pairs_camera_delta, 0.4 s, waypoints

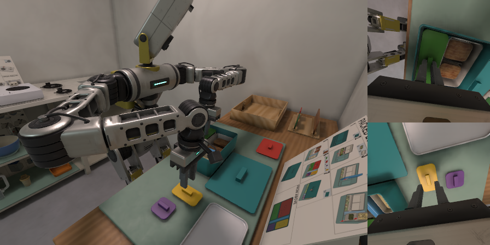R 12 168 500, -4 90 44, -60 33 -73, 30. L 91 39 753, -4 89 45, 80 30 -52, 11. Base. Camera 449, 4 -90 -44

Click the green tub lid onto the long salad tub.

R: position x=+0 y=+0 z=+0 rotation rx=+0.0 ry=+0.1 rz=-0.1 | L: position x=-1 y=+15 z=+7 rotation rx=+0.0 ry=+0.0 rz=-0.1 grip=-11 | base forward=+0 left=+0 turn_left=+0.0
